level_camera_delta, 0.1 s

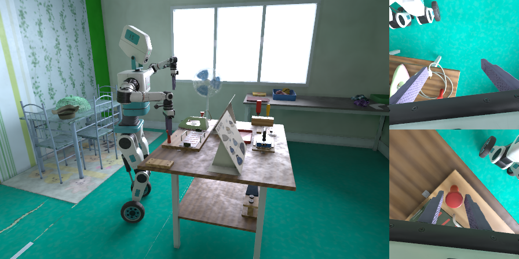R -183 569 1628, 0 100 -1, -36 1 93, 51. L -199 369 2365, 0 100 0, -2 0 100, 128. Base. Camera 679, 0 32 95, 100 0 0

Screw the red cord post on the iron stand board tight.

R500500500500500500460 L500500500 B500500500
